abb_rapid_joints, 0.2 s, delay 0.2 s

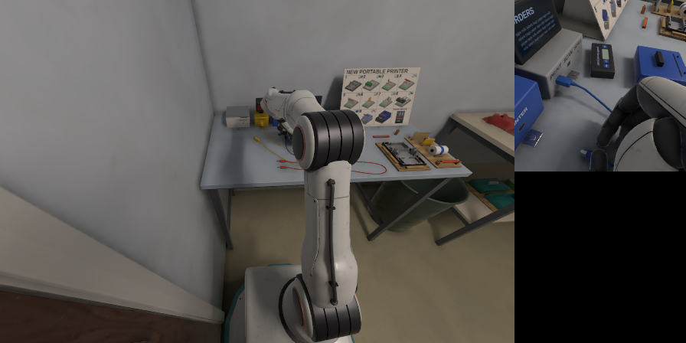R joints -5 28 83 -57 66 106, 782 -47 18, 41 12 -90, 0 -99 -13, 0, tips 25 53 155, 26 80 156, 9 61 105, -14 57 94, -30 55 85. Torso joints 346. Base. Camera 21 152 562, 68 -4 -73, -5 -100 0
MoveAbsJ [-5.2,28.4,83.3,-57.4,65.8,106.2], vmax, fine, tool0;
g_MoveTo 0.0;
Set_thumb [24.6,52.8,154.6];
Set_index [25.9,80.5,156.2];
Set_middle [9.2,61.4,105.1];
Set_ring [-13.8,57.1,93.6];
Set_little [-30.1,54.9,84.7];
Set_torso [346.0];
Set_base [0.0,0.0,0.0];

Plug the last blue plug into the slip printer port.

MoveAbsJ [-5.2,28.6,83.6,-57.5,65.3,106.8], vmax, fine, tool0;
g_MoveTo 0.1;
Set_thumb [24.7,53.0,154.5];
Set_index [25.7,80.4,156.2];
Set_middle [8.9,62.0,105.4];
Set_ring [-13.9,57.3,94.1];
Set_little [-29.8,54.9,84.8];
Set_base [0.0,0.1,0.0];
